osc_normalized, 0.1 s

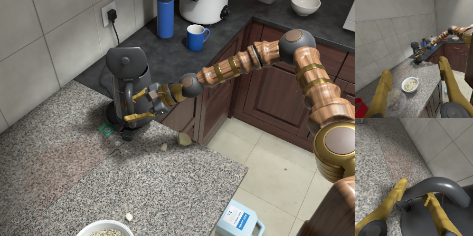R 437 -643 184, 88 -12 -45, 6 -93 36, 30. L 430 60 470, -2 -100 -7, -100 2 2, 100. Camera 460 76 921, -16 -66 -73, -98 21 2

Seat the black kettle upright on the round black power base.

[0.070, -0.062, -0.010, 0.001, 0.002, -0.098, 0.52, 0.000, 0.000, 0.000, 0.000, 0.000, 0.000, -1.00]
